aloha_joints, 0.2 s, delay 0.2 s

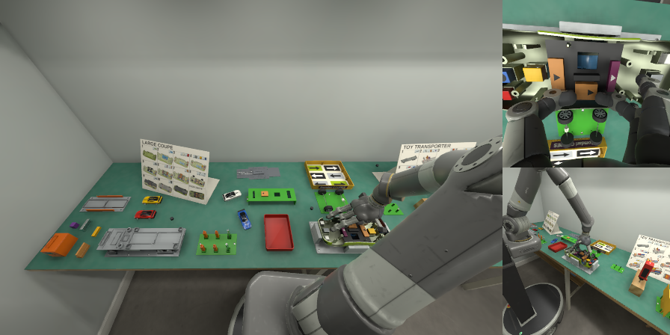R joints 57 27 20 119 -19 45 -139, 418 -271 82, 1 10 -100, -8 99 9, 30, tips 0 -28 158, 30 95 176, 0 25 160, -30 95 176. Torso joints 741. Base. Camera 21 163 812, 70 5 -71, 8 -100 0
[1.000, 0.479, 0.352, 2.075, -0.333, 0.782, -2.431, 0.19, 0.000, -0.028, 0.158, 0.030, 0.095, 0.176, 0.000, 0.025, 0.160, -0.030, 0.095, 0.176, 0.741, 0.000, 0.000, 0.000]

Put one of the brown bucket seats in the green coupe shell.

[1.000, 0.477, 0.352, 2.077, -0.333, 0.781, -2.430, 0.24, 0.000, -0.032, 0.158, 0.030, 0.100, 0.173, 0.000, 0.027, 0.161, -0.030, 0.100, 0.173, 0.741, 0.000, 0.000, 0.000]
